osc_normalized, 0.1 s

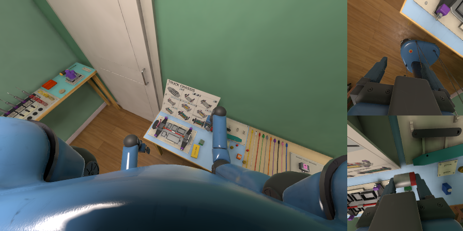R 485 -226 911, 0 0 -100, -35 -94 0, 53. L 256 250 904, 0 0 -100, 0 -100 0, 94. Base. Camera 97 7 1727, 49 5 -87, 11 -99 0

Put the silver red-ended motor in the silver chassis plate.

[0.011, 0.165, 0.004, 0.000, 0.000, 0.000, 0.08, 0.000, 0.000, 0.000, 0.000, 0.000, 0.000, -1.00, 0.000, 0.000, 0.000]
